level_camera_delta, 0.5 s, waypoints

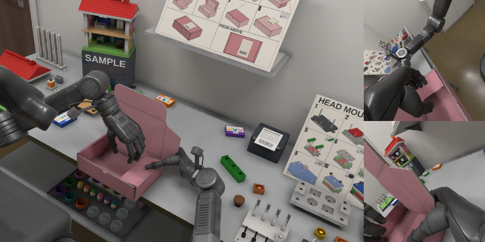R 4 728 814, -93 30 19, 20 1 98, 96, tips 21 -11 123, 21 106 124, 4 106 126, -13 106 122, -28 104 102. L -87 674 752, 4 100 9, -85 -1 52, 43, tips 15 -18 124, 21 -75 126, 4 -76 125, -12 -77 122, -27 -79 109. Base. Camera 793, 7 58 81, 99 -13 0

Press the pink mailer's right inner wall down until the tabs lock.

R500504500501500499500t491503500i500500500m500500500r500500500l499501499 L551517446507500495501t500501500i500499500m500500500r500500500l500500500 B500500500
